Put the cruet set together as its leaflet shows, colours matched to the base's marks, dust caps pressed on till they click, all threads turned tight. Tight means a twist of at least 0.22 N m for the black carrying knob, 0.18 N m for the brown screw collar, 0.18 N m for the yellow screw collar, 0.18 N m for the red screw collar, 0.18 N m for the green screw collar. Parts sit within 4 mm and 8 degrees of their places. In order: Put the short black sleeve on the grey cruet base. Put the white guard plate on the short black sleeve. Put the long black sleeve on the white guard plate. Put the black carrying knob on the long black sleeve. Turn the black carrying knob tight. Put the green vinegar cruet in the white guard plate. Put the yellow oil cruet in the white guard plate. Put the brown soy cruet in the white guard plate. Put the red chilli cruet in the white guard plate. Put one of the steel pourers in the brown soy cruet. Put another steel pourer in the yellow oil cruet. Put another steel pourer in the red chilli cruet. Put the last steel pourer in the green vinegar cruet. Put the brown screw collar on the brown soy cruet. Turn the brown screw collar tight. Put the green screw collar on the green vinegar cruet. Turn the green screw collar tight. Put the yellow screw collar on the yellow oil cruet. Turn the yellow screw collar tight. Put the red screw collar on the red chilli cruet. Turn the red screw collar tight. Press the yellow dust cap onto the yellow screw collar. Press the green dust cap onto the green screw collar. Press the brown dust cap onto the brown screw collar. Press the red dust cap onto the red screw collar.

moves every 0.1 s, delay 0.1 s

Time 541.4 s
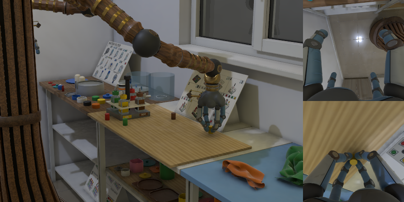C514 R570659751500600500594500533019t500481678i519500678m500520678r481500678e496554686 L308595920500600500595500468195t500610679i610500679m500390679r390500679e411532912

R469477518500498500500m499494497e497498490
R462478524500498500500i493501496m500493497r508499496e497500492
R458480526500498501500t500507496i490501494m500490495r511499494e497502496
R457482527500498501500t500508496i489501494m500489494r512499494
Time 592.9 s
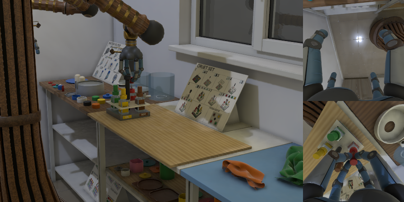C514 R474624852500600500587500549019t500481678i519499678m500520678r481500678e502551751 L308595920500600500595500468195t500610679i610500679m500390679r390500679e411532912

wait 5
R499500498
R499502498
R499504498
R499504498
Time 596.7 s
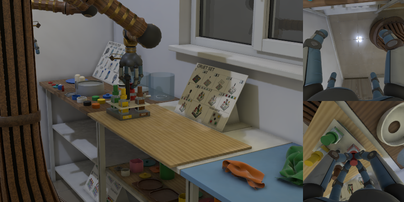C514 R474632852500600500587500549017t500482677i518500677m500519678r481500677e499554751 L308595920500600500595500468195t500610679i610500679m500390679r390500679e411532912

R500499499
hold
hold
hold
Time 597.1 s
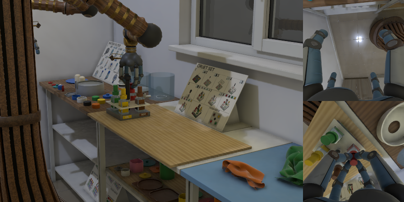C514 R474632852500600500587500549018t500482677i518500677m500519678r481500677e499554751 L308595920500600500595500468195t500610679i610500679m500390679r390500679e411532912

R499499498
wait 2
R500499499
Ri477500486m500475485r523500486
Rt500508496i488500494m500487494r512500494
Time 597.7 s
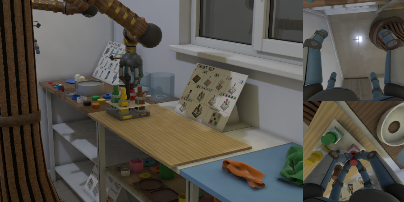C514 R474632852500600500587500549018t500482677i518500678m500520678r481500677e499554751 L308595920500600500595500468195t500610679i610500679m500390679r390500679e411532912

Rt500499500i499500500m500499500r501500500
Ri501500500m500501500r499500500
Rt500499499i502500499m500501499r499500499
Rt500499499i502500499m500502499r499500499
Rt500497499i503500499m500503499r497500499
Rt500494501i505500501m500505501r494500501
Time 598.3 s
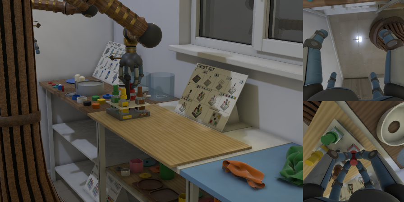C514 R474632852500600500587500549023t500479678i521499677m500522678r479500677e499554751 L308595920500600500595500468195t500610679i610500679m500390679r390500679e411532912

Ri505500501r494500501
Rr496500501
Rt500498501r499500501
Rm500501500r500500501
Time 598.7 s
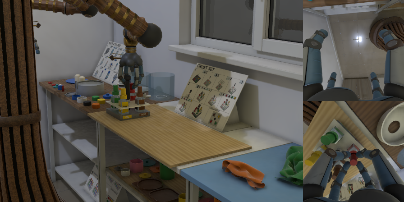C514 R474632852500600500587500549033t500474678i526499678m500526679r473500678e499554751 L308595920500600500595500468195t500610679i610500679m500390679r390500679e411532912

hold
Ri501500501
hold
R499496498
R499491498
R500477498
R500461497e510486503
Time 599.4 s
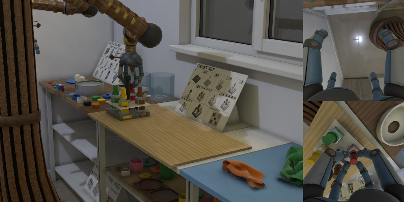C514 R474630852500600500587500549034t500473679i527499679m500527679r473500679e500553751 L308595920500600500595500468195t500610679i610500679m500390679r390500679e411532912

R501455493e513482500
R503457488e512484496
R505462481e511487489
R506468475e511490483
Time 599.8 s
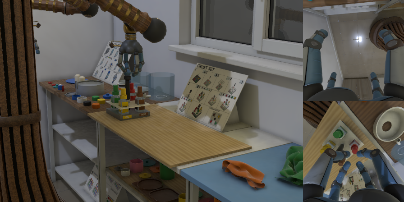C514 R474613849500600501587499549034t500473679i527499679m500527679r473500679e505547749 L308595920500600500595500468195t500610679i610500679m500390679r390500679e411532912

R509474468
R510479463e511491470
R512485457e517479464
R514491451e515480456
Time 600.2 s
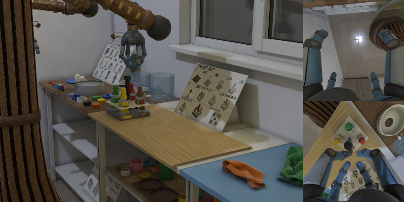C514 R478601837500600501587499549034t500473679i527499679m500527679r473500679e510544737 L308595920500600500595500468195t500610679i610500679m500390679r390500679e411532912

R515495448e507491450
R515498446e501497447
R516500445e497497445
R516501445e494496444
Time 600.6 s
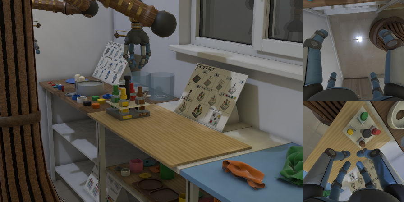C514 R484598815500600501587499549034t500473679i527499679m500527679r473500679e513538715 L308595920500600500595500468195t500610679i610500679m500390679r390500679e411532912

R515502445e491495444
R515504446e488493445
R513506453
R511508463
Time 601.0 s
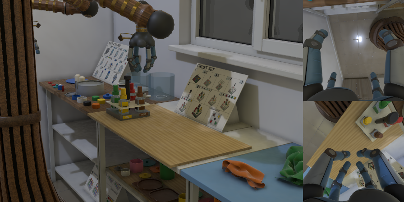C514 R491599792500600501587499549034t500473679i527499679m500527679r473500679e509536689 L308595920500600500595500468195t500610679i610500679m500390679r390500679e411532912

R506508477
R502506490
R500503497
hold
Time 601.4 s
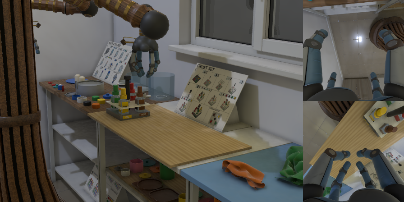C514 R494602781500600501587500549034t500473679i527499679m500527679r473500679e504536677 L308595920500600500595500468195t500610679i610500679m500390679r390500679e411532912

hold
hold
hold
hold
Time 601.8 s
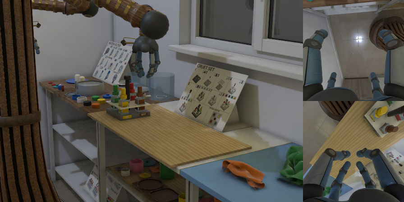C514 R494602781500600500587500549034t500473679i527499679m500527679r473500679e504536677 L308595920500600500595500468195t500610679i610500679m500390679r390500679e411532912

hold
hold
hold
hold
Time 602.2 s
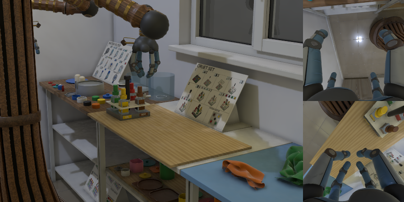C514 R494602781500600500587500549034t500473679i527499679m500527679r473500679e504536677 L308595920500600500595500468195t500610679i610500679m500390679r390500679e411532912

hold
hold
hold
hold
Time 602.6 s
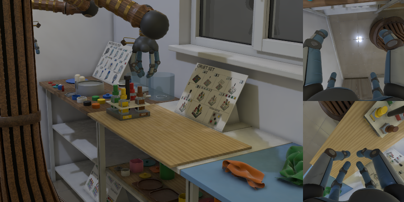C514 R494602781500600500587500549034t500473679i527499679m500527679r473500679e504536677 L308595920500600500595500468195t500610679i610500679m500390679r390500679e411532912

done
